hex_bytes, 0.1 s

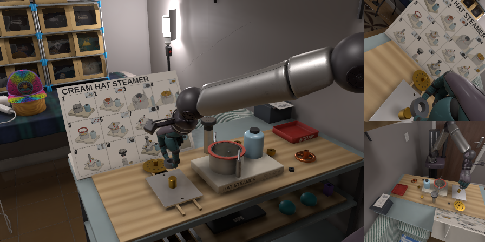R -44 475 816, 5 100 6, -53 -2 85, 18, tips 15 24 124, 15 70 125, 7 44 67, -10 42 59, -21 40 54. Base. Camera 586, -1 40 92, 100 2 0

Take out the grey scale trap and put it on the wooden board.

8FF8138817F9804833F72800800800800800800800800800800800800800800800800800800
